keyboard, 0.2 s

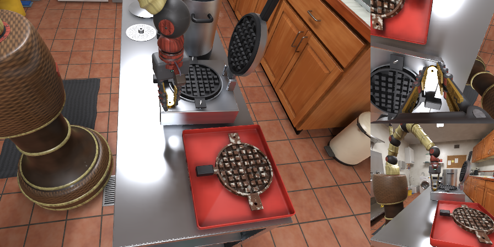R -7 536 476, 1 100 1, -93 1 -36, 26. Camera 1445, 6 81 59, 100 -8 0

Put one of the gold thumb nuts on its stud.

> r14 w1 q4 x8
